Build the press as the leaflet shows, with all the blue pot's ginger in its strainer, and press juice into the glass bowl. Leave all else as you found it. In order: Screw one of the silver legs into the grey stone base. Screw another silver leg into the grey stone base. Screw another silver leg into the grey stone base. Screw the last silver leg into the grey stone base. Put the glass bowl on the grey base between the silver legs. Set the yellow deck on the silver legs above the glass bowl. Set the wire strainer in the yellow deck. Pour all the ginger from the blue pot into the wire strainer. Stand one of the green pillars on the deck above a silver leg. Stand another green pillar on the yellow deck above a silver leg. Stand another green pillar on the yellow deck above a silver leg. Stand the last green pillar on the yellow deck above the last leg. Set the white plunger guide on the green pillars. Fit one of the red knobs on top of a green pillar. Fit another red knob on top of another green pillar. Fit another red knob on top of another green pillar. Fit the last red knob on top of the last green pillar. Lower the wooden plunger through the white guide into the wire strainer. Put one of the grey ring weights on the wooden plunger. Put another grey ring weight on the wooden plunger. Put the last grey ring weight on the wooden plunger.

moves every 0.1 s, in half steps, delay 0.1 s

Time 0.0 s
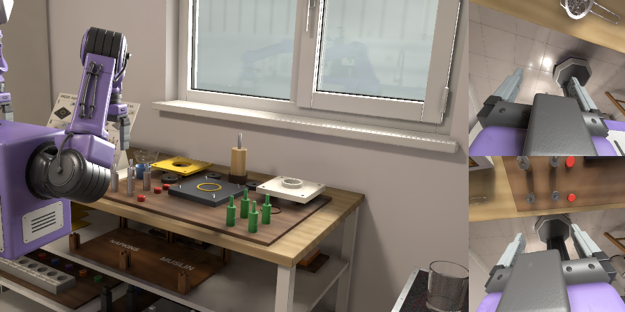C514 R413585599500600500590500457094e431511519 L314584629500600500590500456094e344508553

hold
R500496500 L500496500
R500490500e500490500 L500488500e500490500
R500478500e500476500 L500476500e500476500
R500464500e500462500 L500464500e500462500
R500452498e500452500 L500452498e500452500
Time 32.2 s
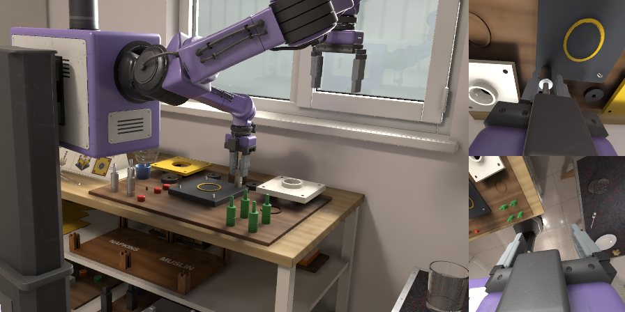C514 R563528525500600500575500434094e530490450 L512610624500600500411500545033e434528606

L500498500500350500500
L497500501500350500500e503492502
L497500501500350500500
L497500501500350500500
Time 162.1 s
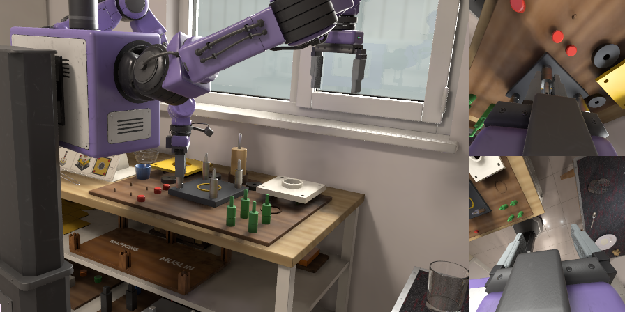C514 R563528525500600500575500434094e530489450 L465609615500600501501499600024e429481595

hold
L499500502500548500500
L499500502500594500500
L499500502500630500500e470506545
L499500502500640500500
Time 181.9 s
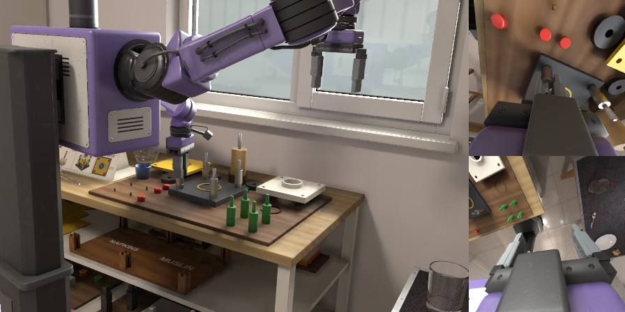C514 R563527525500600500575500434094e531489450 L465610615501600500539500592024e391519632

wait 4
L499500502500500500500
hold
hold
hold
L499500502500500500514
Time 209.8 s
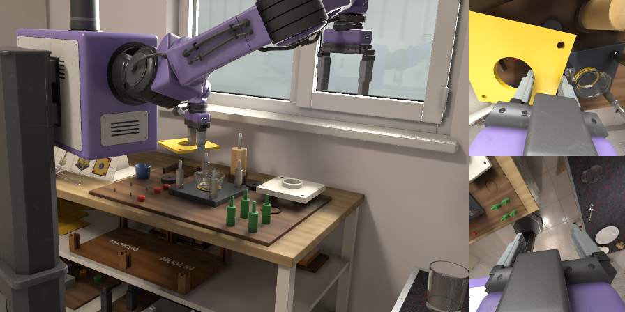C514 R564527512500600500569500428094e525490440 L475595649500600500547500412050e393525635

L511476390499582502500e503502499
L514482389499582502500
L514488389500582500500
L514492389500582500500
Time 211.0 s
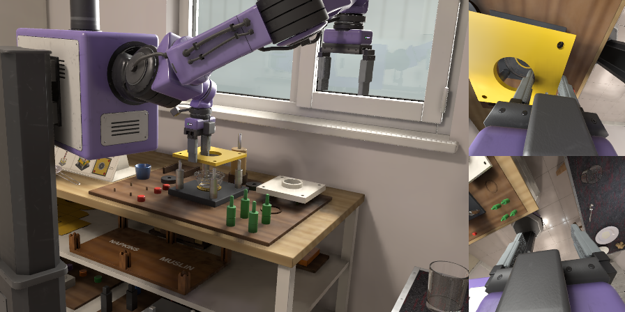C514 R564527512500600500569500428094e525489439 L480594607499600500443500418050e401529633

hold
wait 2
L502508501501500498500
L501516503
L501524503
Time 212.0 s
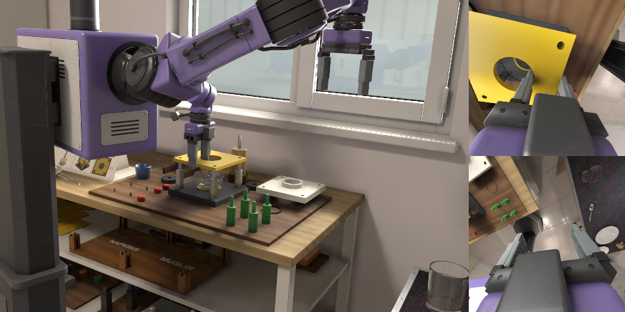C514 R564527512500600500569500428094e525490439 L480598607500600501443501418050e402530633

hold
hold
L500508500
L500518500
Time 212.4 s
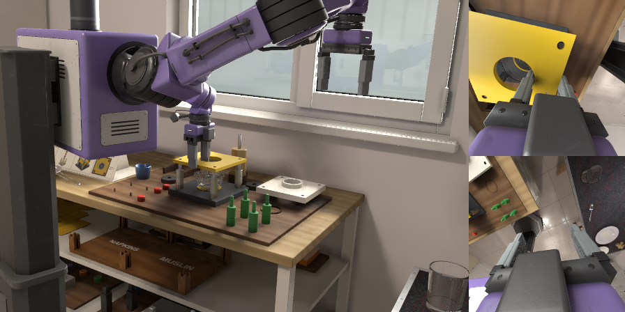C514 R564527512500600500569500428094e525490439 L480599607500600500443500418050e401531633

L500526500e502518496
L500528500e502518496
L500526500e502516496
L500522500e502514496
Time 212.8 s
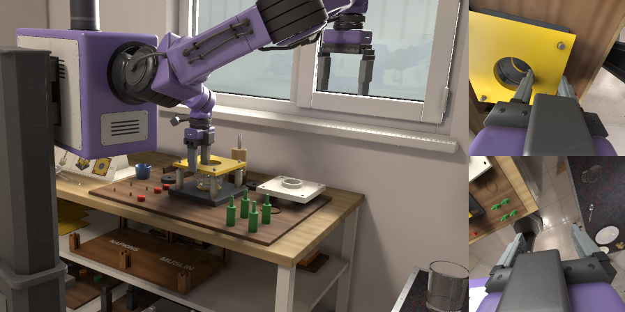C514 R564527512500600500569500428094e525489439 L480603607500600500443500418050e401533632

hold
L500506500
hold
hold
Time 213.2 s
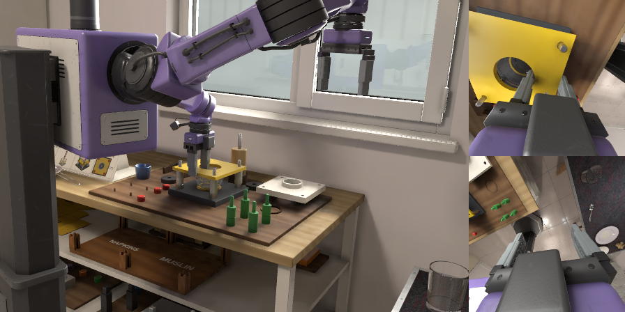C514 R564527512500600500569500428094e525489439 L480605607500600500443500418050e402534632

L500502500500500500512
hold
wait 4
L500496500
L500478500
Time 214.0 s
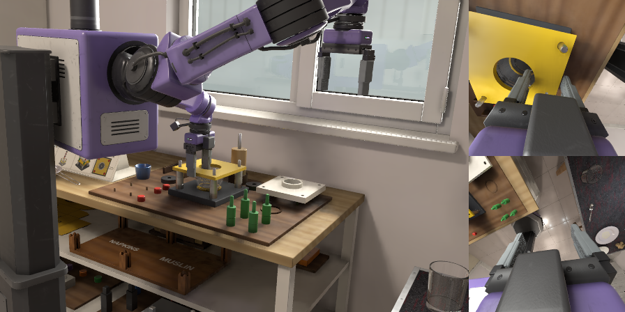C514 R564527512500600500569500428094e525489439 L480605607500600500443500418062e402535632

L495460502
L466450510505500504500
L433456523506500510474e453468515
L397476535510498516500e430476515
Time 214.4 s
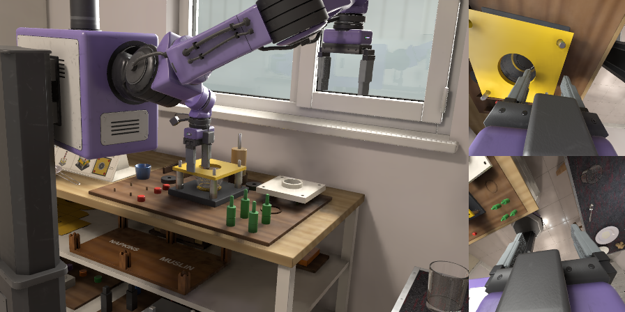C514 R564528512500600500569500428094e525489439 L478599608499600502443501418062e398530634

L375496542513498519500e416486513
L363512545514498522500
L359520548514500522500
L359524548514500522500
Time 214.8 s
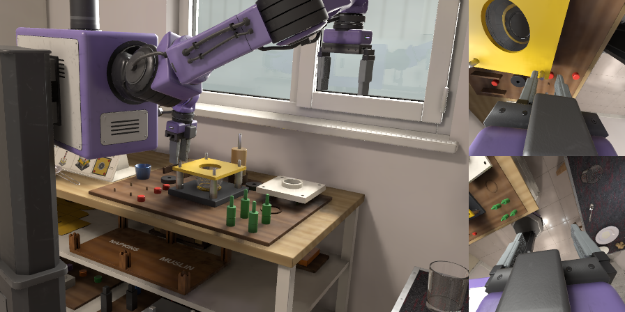C514 R564527512500600500569500428094e525489439 L458598615489599509444501417037e383527636

L359526548514498522500e401496492
L358528545514498522500e402500486
L358530545513498524500e400504481
L358530545513500524500
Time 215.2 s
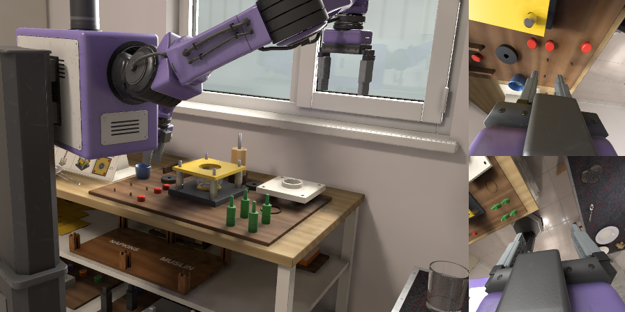C514 R564527512500600500569500428094e525489439 L435603622478596516445501417036e367527634

L359528548513500524500
L359528548514500522500
L358528547516498523500
L358528545516498523500
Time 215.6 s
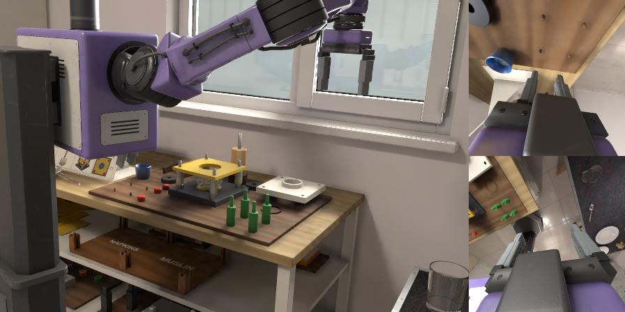C514 R564527512500600500569500428094e525489439 L412608630466591523445500417036e351526628

L360526546514498522500
L360526546514500522500
L363526545514500522500
L366524544514500522500
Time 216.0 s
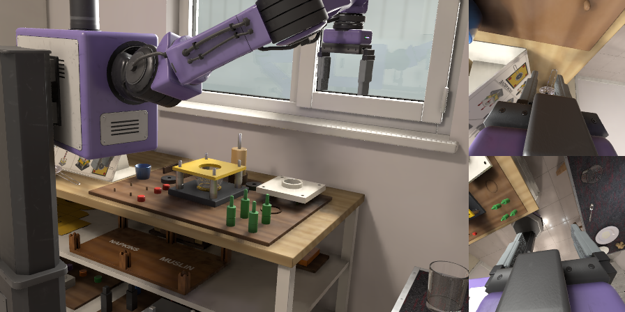C514 R564527512500600500569500428094e525489439 L389612638455584530445500416036e339525620

L371522542512498521500
L392520535511498519500
L418514527509500513500
L450508516
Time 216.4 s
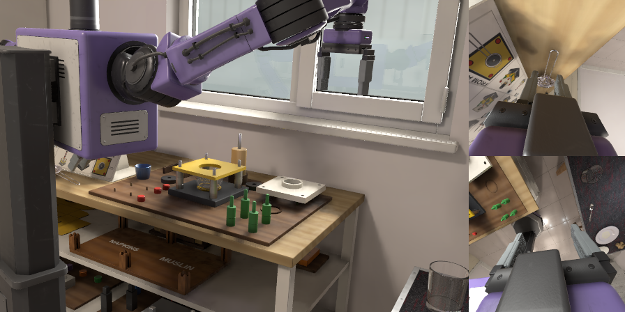C514 R564527512500600500569500428094e525489439 L369616645445576535446500416036e332523614

hold
hold
hold
hold
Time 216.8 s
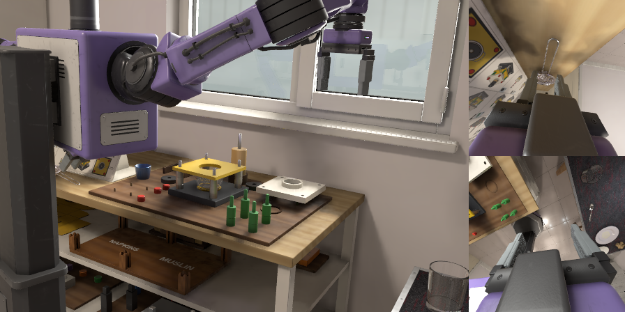C514 R564527512500600500569500428094e525489439 L364617646444575536446500416036e331523613

hold
L500500500
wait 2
L503520499502498501500
L503540499
L503556499
L503556499
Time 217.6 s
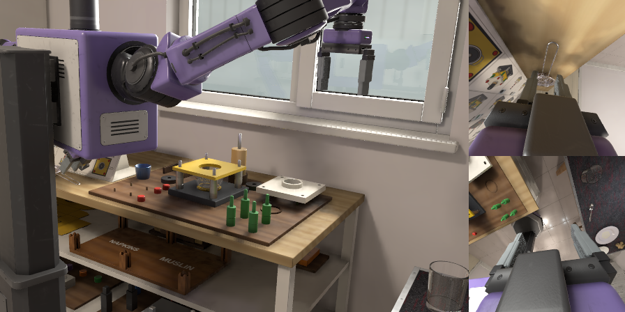C514 R564527512500600500569500428094e525489439 L364620646443574536447501416036e334525616

L503540499
L501520498
hold
L500500500500500500464
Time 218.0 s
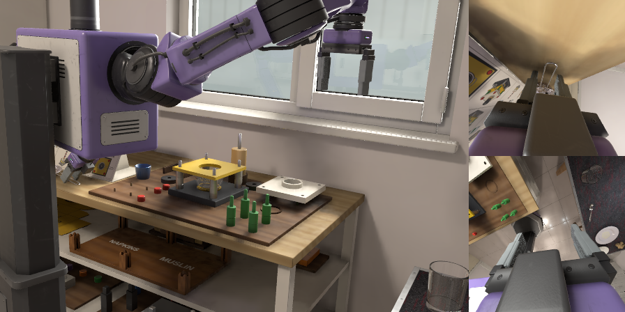C514 R564527512500600500569500428094e525489439 L365627646443574536447500415036e337526619

L500500500
hold
hold
hold
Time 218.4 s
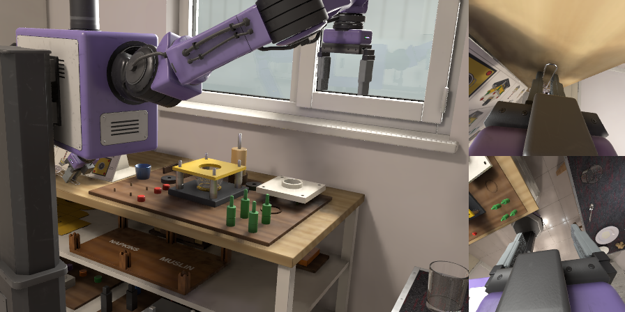C514 R564527512500600500569500428094e525489439 L365627646443574536447500415019e338526619

hold
L504480500
L512462499498494499500
L529450494499474497500
L545450489501450498500
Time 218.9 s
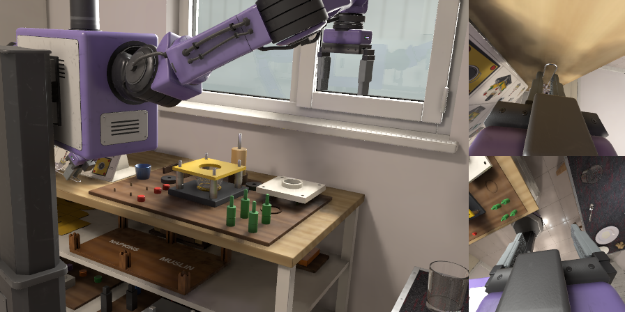C514 R564527512500600500569500428094e525489439 L366622646442575533450500413019e336525618

L565456485501434498500
L578460482499424497500
L585464481500422496500e565512540
L586464479500420496500e562508537
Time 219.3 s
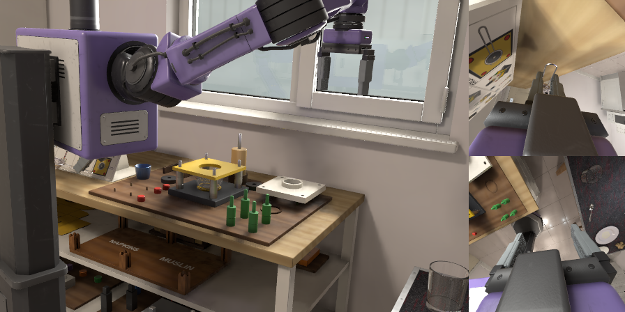C514 R564527512500600500569500428094e525489439 L378615643435576509488502401019e345526625

L586464477500420496500
L590464479500422496500
L592464480500422496500
L592464480500422496500
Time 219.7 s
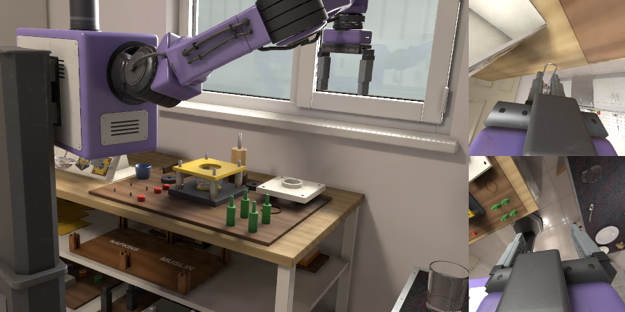C514 R564527512500600500569500428094e525489439 L392609640440577480533502406019e355526630

L594464481500420496500
L593464483500420496500e531496510
L594464485502420496500e522492509
L594466485504422497500e517492506
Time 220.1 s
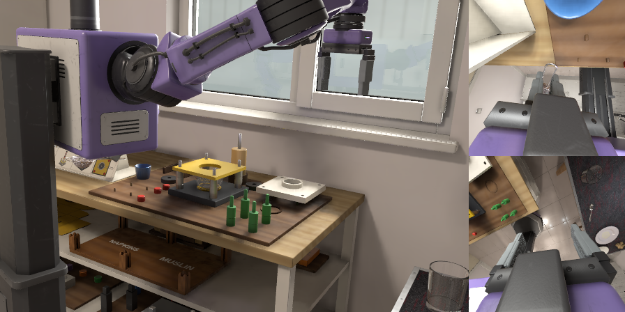C514 R564527512500600500569500428094e525489439 L408603637457579456572501430019e361525632

L596466486505422498500e517494506
L595464488504422500500
L596464489504422500500
L596464491505420498500
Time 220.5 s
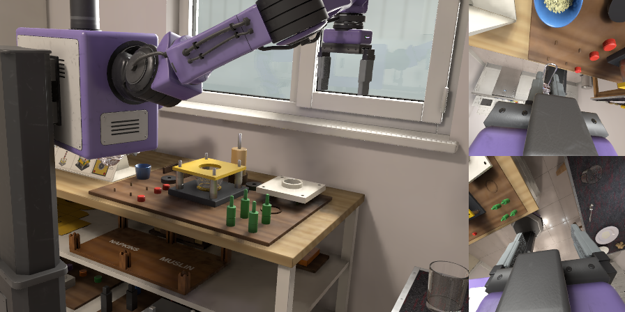C514 R564527512500600500569500428094e525489439 L424598634480580444595502469019e363523633

L597464491505420498500
L597466493504420497500
L596466495504422497500
L595470497505422498500e489498495
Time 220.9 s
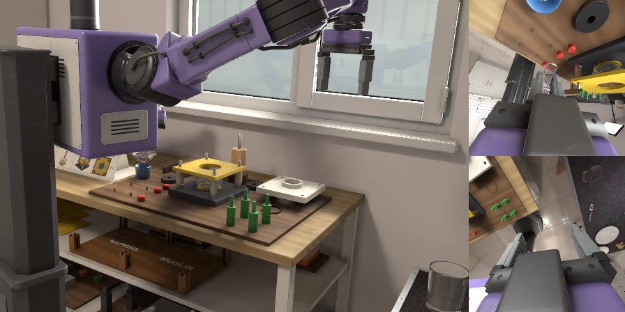C514 R564527512500600500569500428094e525489439 L440592633507582443599502514019e363521633

L595476497505422498500
L595486497504422500500
L594498499504420500500
L591510500504422500500
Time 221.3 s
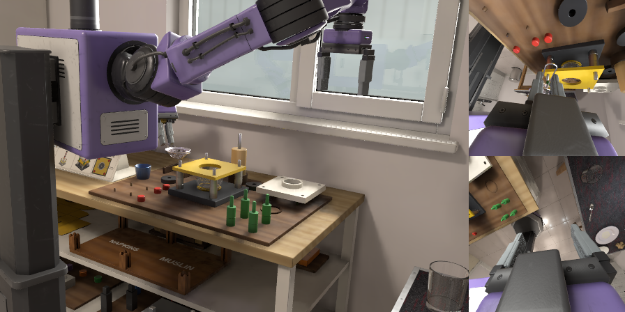C514 R564527512500600500569500428094e525489439 L456589633530583454583501556019e362521633

L580516501504432500500
L564516500504446500500
L541510502503466499500
L520506501
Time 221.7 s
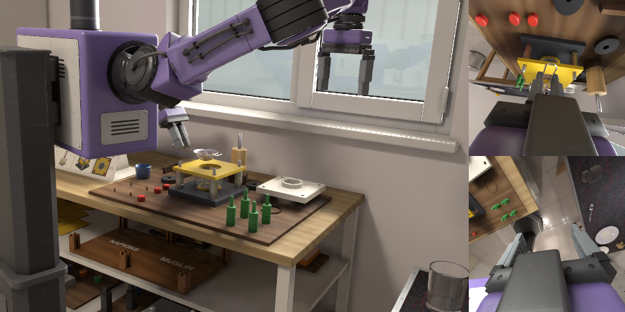C514 R564527512500600500569500428094e525489439 L467591633543584468559500581019e365520634

L506502501500494500500
L501502498500498500500
hold
hold
